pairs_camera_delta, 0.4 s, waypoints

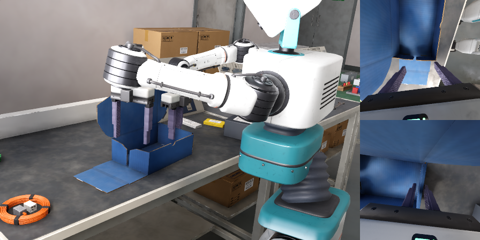R -21 56 1446, -6 95 31, 60 -22 77, 26. L -153 52 1209, -6 95 30, 91 17 -37, 97. Base. Camera 1350, 7 -95 -30

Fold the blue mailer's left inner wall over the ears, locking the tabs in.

R: position x=-21 y=-41 z=-48 rotation rx=-6.2 ry=-2.2 rz=+4.6 | L: position x=-9 y=+3 z=-18 rotation rx=+0.7 ry=-15.9 rz=-4.3 grip=-74 | base forward=+0 left=+0 turn_left=+0.0
